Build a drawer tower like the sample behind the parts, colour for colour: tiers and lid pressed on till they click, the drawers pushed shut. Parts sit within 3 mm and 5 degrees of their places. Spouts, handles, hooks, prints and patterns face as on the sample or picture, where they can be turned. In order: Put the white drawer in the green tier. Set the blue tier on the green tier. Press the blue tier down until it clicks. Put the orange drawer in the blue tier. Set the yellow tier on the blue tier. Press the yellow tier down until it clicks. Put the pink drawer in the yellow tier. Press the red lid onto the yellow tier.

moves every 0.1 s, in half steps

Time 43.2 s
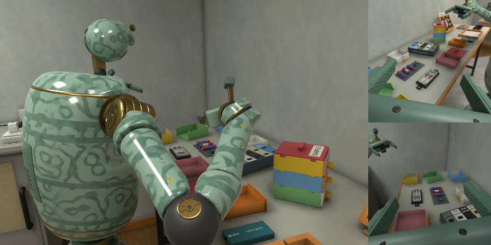C515 R520548466484513598596478519110e497570354 L438551574579521442439528426110e358589567

hold
R498496499 L498496499
R498484499e500498504 L498486499e494484499
R498472499e499488506 L498472499e489466498
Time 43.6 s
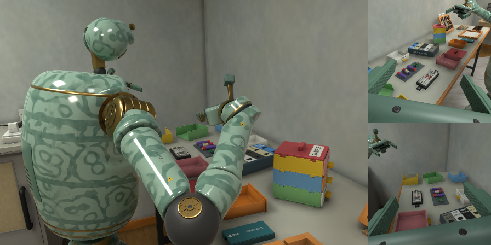C515 R520545466484513598596478519110e497570354 L438549574579521442439528426110e358587567

R497460498501500498500e498474503 L497460498501500498500e487454499
R497452498e502466504 L497452498e489450503
R498448499e505460503 L500448500e491448507
R500454500e503460502 L500454500e494452503
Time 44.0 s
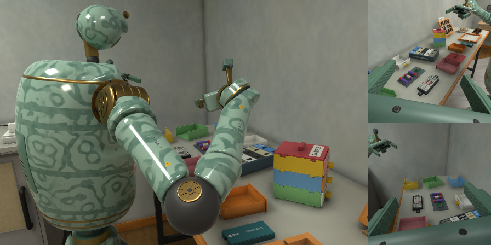C515 R519535466484513598596478519110e498562355 L437538574579521442439528426110e355576568

R500458500e500460500 L498458499e493454500
R500460500e500460500 L500458500e493454500
R501462498e498462499 L500462500e494456499
R501462498e497462501 L500462500e494456499
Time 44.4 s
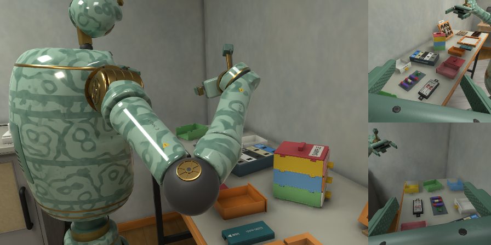C515 R520526466484513598596478519110e498554355 L437530574579521442439528426110e354566568

R500458500e500460500 L500458500e493454500
R500458500e500458500 L500458500e495454501
R500460500e498460499 L500460500e496456500
R500460500e499460502 L500460500e493454500
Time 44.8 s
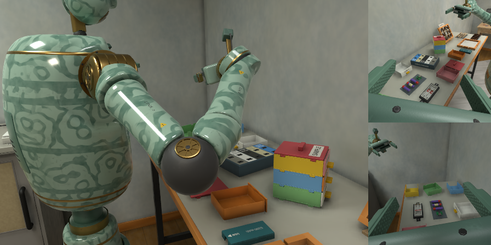C515 R520517466484513598596478519110e498545355 L437520574579521442439528426110e353556568

R500462500e499462502 L500462500e494456499
R500462500e497460501 L500462500e494456499
R500460500e499458502 L500460500e493452500
R500464500e499462502 L500462500e493454500
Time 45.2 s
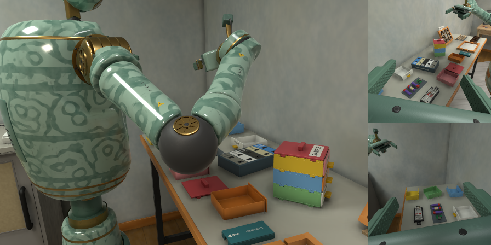C515 R520509466484513598596478519110e497536356 L437512574579521442439528426110e351546568

R502474501499500502500e495470501 L502472501499500502500e493460496
R502486501e496482502 L502486501e495474497
hold
hold
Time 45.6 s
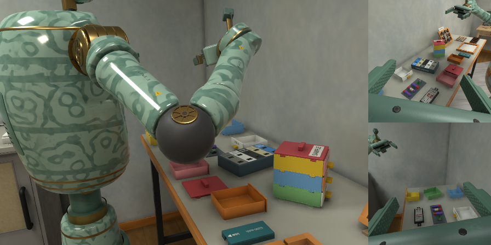C515 R520507466484513598596479519110e497532356 L438510574579521442439527426110e350540568

hold
hold
hold
hold
R499502502499500502500
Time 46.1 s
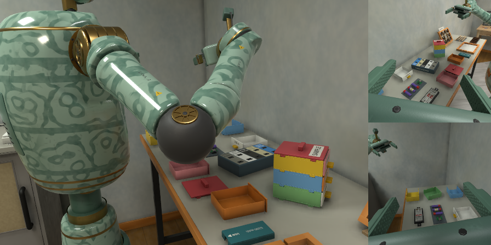C515 R520506466484513598596479519110e497532356 L438509574579521442439528426110e350541568

R501506505496500507500e506500506
R502510508493498512500e511500509
R503516511489498515500e515498511
R503520515487500518500e518496513
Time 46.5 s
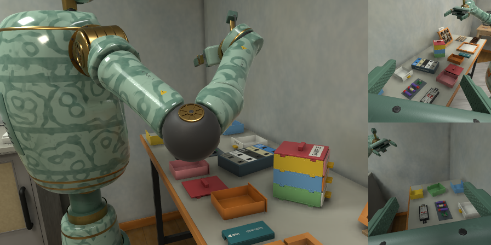C515 R520510468481518597597489521110e499532358 L438509574579521442439528426110e350540568

R503526518482500522500e521494515
R505532519478500526500e527490518
R507536520474502529500e528486519
R508540521470504531500e530484520
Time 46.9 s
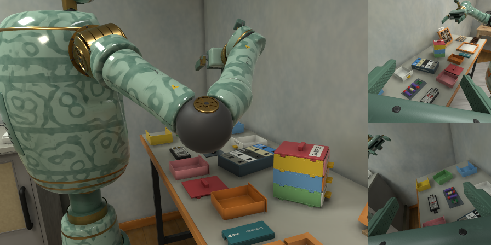C515 R522517473477530593597513520110e504530362 L438509574579521442439528426110e350541568

R509546519467506532500
R514550515462510533500
R519554511457516533500e532470521
R523556504453522533500e531464518
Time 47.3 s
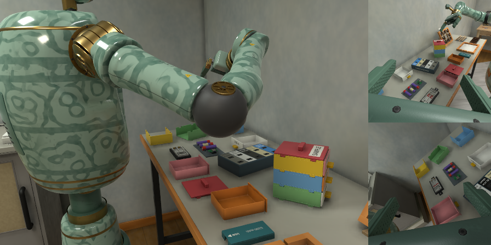C515 R525529476475550583591541503110e511525367 L438509574579521442439528426110e350540568

R528558496451528532500e529462517
R537558489451534529500e528460519
R545556478450540526500e525456517
R552554466446546524500e522452513
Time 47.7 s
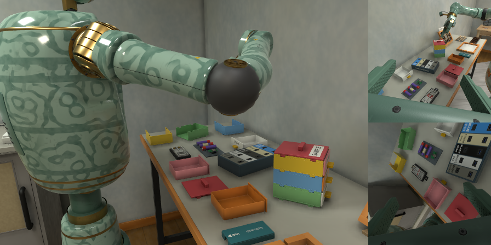C515 R534541473482574565575553461110e517517371 L438509574579521442439528426110e350541568

R557550455448554521500e520450514
R563542444450560515500e514452508
R567534433452564511500e510452506
R571526423455568509500e506450501
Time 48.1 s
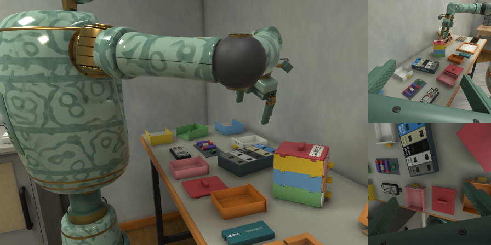C515 R548550460496592539540537416110e521506373 L438509574579521442439528426110e350540568

R571518414459570503500e503454499
R570510409462570498500e499456495
R565502406468570495500e497458494
R558494404472570493500e495462493
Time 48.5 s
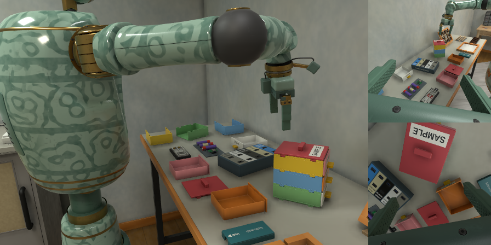C515 R564552440511599511489513401110e521497372 L438510574579521442439528426110e350541568

R554488404473566491500e495466493
R545486408477562489500e494468494 Le498498499
R537486413481558489500e491472492
R533482420484552488500e491474492
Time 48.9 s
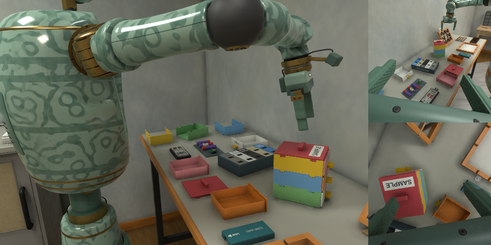C515 R573549420518598489446500416110e519490370 L438510574579521442439527426110e350540568

R525482429486546487500e492480493
R518484441488538488500e492484493
R512488452491530492500e497488498
R510490464492524493500e497490498
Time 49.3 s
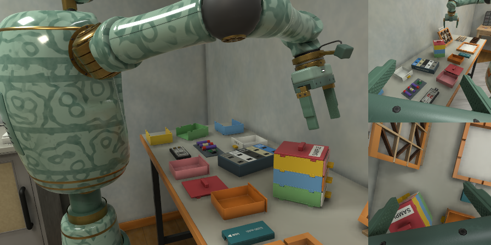C515 R577546407521595476425500434110e517486368 L438509574579521442439528426110e350540568

R505492475496516495500e498494499
R503494488
R500498496498502499500
hold
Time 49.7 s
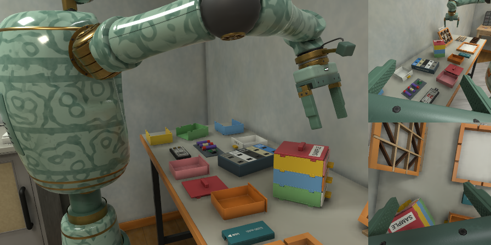C515 R578545405521594473421500438110e517485368 L438509574579521442439528426110e350540568

hold
L501510498502500504500
L505522496503502506500
L510538492506504513500
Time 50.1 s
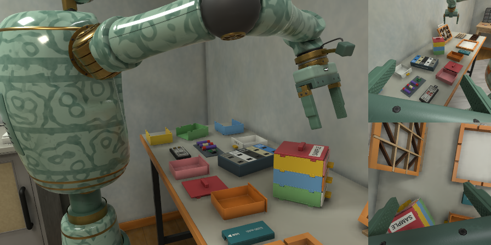C515 R578545405521594473422500438110e517485368 L438513574577525442437527427110e349540568

L516554489510504518500
L520572486514504524500
L520584486516506528500
L517590487517506531500
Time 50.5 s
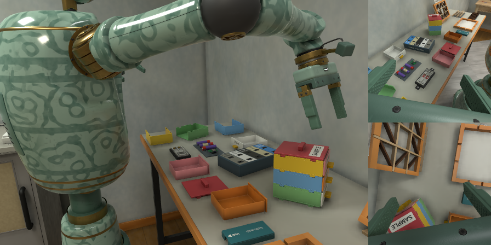C515 R578545405521594473422500438110e517485368 L443530571568545442429522433110e348536570

L518592490518506529500
L516592493520506530500
L512592495520506530500
L510592499521506528500e518464529
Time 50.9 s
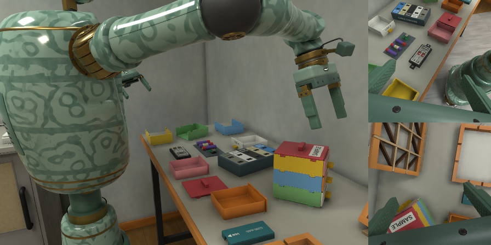C515 R578545405521594473422500438110e517485368 L446550569553566447422514439110e348528575

L508590502522506529500e527468530
L508588507523506528500e532476528
L506588510523506528500e540496523
L505590512523506528500e545522515
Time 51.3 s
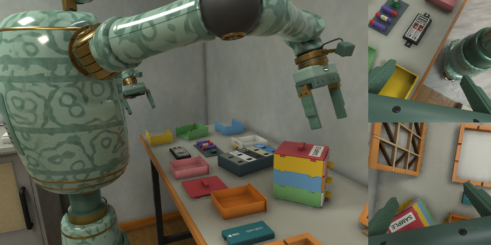C515 R578545405521594473422500438110e517485368 L447570571534584458417507445110e356524581

L505586512523506525500
L505574512520506521500
L503558511518504517500
L501540510512502512500
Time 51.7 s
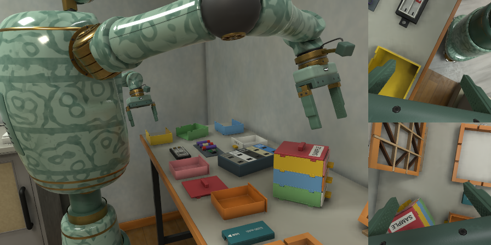C515 R578545405521594473422500438110e517485368 L448585573520593469414501449110e365530582

L500524504508502507500
L499512502
hold
hold
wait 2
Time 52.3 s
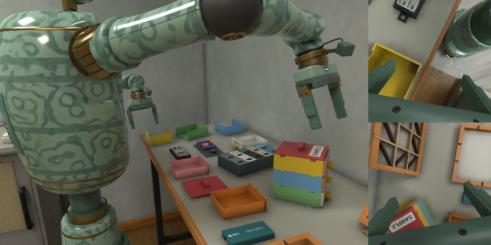C515 R578545405521594473422500438110e517485368 L448588574518594471413501450110e366532582

R498502503500496500481
R496502507500492500462
R492504509500486500500
R489506515500480500481
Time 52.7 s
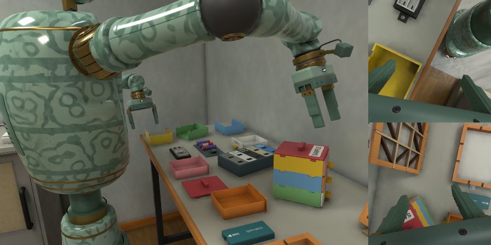C515 R577546407523594474425500433072e516486367 L448588574518594471413501450110e366532582

R488510521501472498500
R486512524501466498481
R485512526500464500500
R484512528500466500500
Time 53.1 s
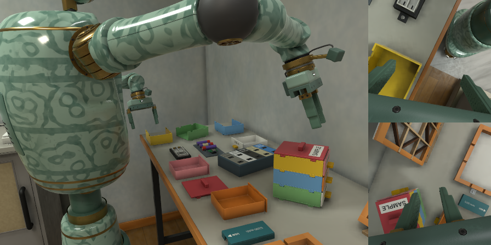C515 R574548412529594481443500418034e515488365 L448588574518594471413501450110e366532582

R484512528501466498500
R484512528501464498500
R482512527500464500500
R482512527500464500500
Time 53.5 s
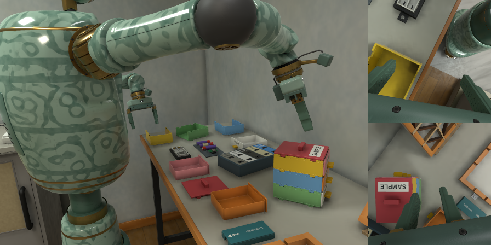C515 R571551418534594489467500405034e514489363 L448588574518594471413501450110e366531582

R484512528501464498500
R483512529501464498500
R481512528500464500500
R481512528500464500500
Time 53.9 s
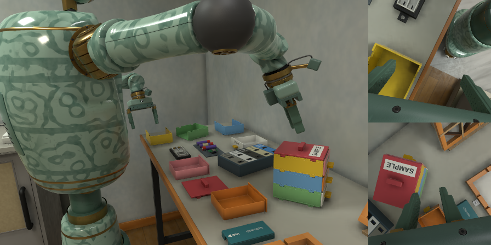C515 R567554424536593499494501400034e513491362 L448588574518594471413501450110e366532582

R482512527503466499500
R482512527503466499500
R482512527501464498500
R481512528500464500500
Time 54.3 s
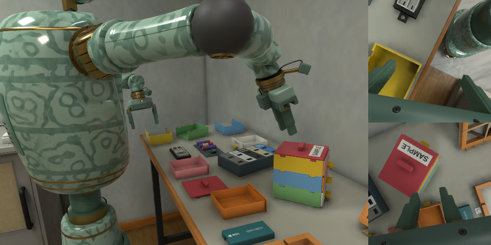C515 R563557430536593509521501402034e513492361 L448588574518594471413501450110e366532582

R481512528500464500500
R481512528501464498500
R479512527503466499500
R479512527502464501500
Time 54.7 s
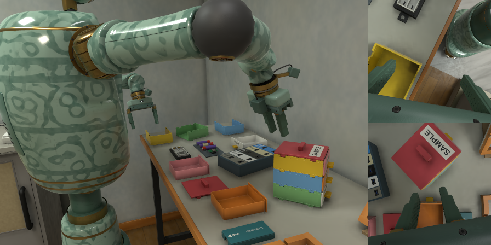C515 R559560436532593519547502412034e513493361 L448588574518594471413501450110e366532582

R481512528500464500500
R481512528501464498500
R479512527501464498500
R479512527503466499500
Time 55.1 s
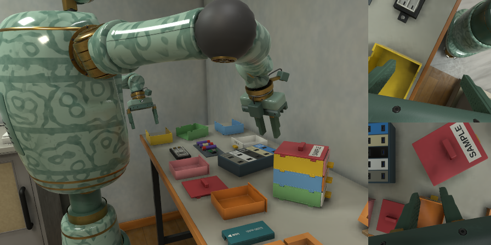C515 R555562443527593527569501428034e514494363 L448588574518594471413501450110e366532582

R479512527503466499500
R480512526500464500500
R480512526500464500500
R478512526503464499500
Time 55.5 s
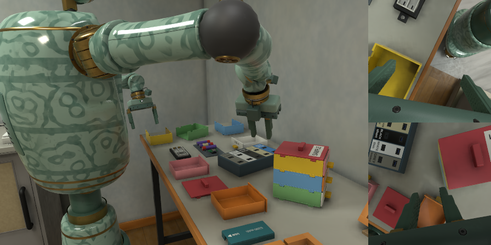C515 R550565449519592534586501449034e516494365 L448588574518594471413501450110e366531582

R478512526503464499500
R478512526500466500500
R480514526500466500500
R480516526501464498500
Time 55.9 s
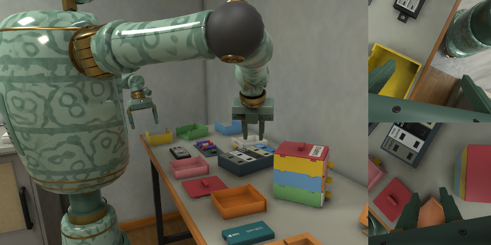C515 R546568454509592538596501473034e518494369 L448588574518594471413501450110e366531582

R479524525503464499500
R476532525502464501500
R479542525500466500500
R481548524500468500500
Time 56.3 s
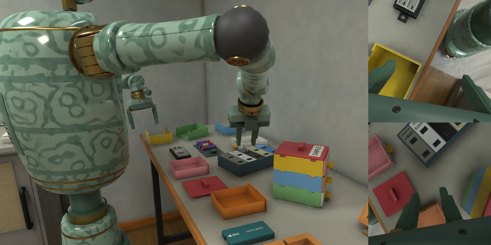C515 R541576460499592540600501500034e522496375 L448588574518594471413501450110e366531582

R483546520500472500500
R486540515501476498500
R489530510501484498500
R493518505500492500500
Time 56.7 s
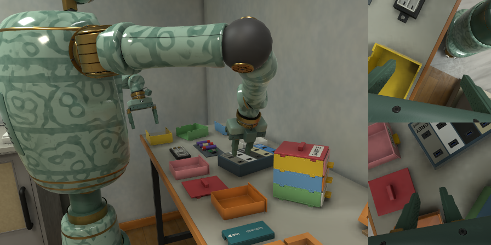C515 R538585464492592539598501518034e525500381 L448588574518594471413501450110e366532582

R496508502502496501500
hold
R501500498500500500500
hold
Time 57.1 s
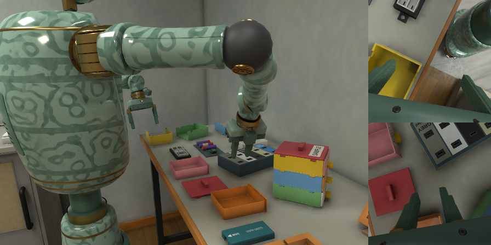C515 R538586464491591539598501520034e525501381 L448588574518594471413501450110e366531582

hold
R498498499 B502502500
B505505501
L499500502499500502500 B509508502
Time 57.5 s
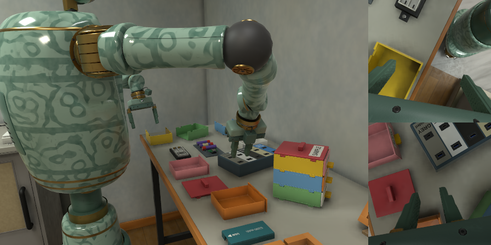C515 R538586466491591540598501520034e526501383 L448587575518594471414501450110e367531583

B512511503
L502500501500500500500 B515514504
B519518504
B522520505
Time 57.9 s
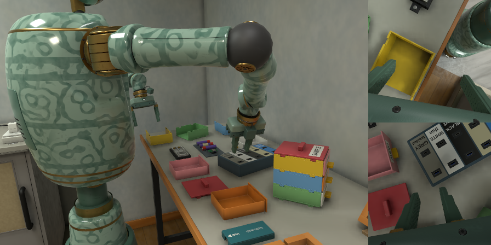C515 R540586477490591539598501521034e529501392 L449587585518594471414500449110e368532591

R501500503 B524522505
B526524506
B527526506
B528527506
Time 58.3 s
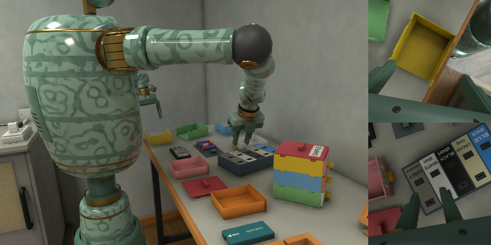C515 R544586495489591539597501523034e534501409 L451588601518594471415500447110e369532605

B530529507
B531529507
B530528507
B530528507
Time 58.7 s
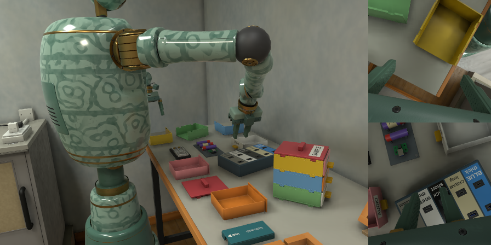C515 R548586516489591539597501525034e539501429 L452588620519594472416500445110e371532622

B529527507
B528526506
B526525505
B524523505
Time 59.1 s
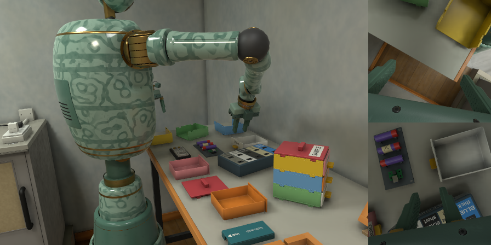C515 R551586534488591539596501527034e544501448 L453588637519594472417500444110e372532638

B521520505
B519517505
B516515504
B512512503
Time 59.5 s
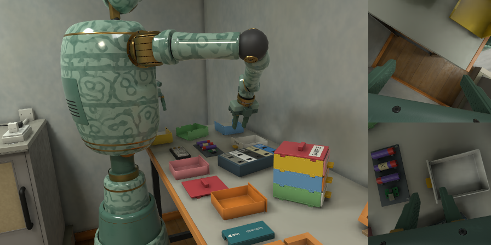C515 R552586546487591538596501528034e547501461 L454588648520594472418500443110e372532648

B509508502
B506505501
L500498497
hold
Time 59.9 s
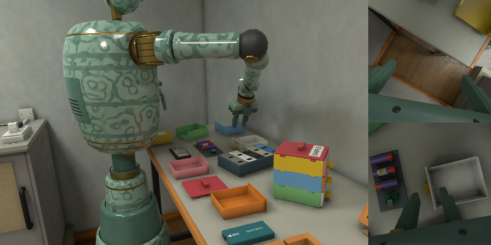C515 R553586549487591538596501529034e548501465 L454588651520594472418500443110e372532652

hold
hold
hold
R500502500
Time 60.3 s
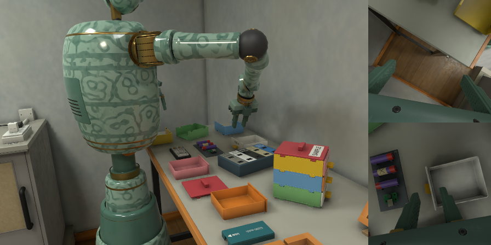C515 R553586549487591538596501529034e548501465 L454588650520594472418500443110e372532651

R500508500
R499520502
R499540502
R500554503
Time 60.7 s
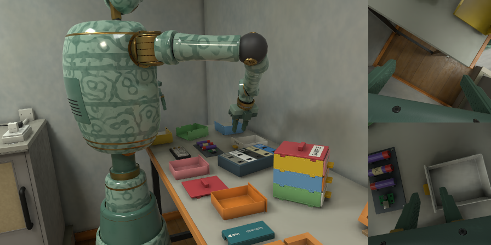C515 R553592549487591538596502529034e548503467 L454588650520594472418500443110e372532651

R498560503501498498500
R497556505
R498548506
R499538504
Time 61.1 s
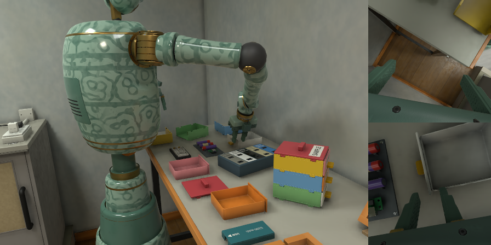C515 R552604551487591539596501530034e549509472 L454588650520594472418500443110e372532651

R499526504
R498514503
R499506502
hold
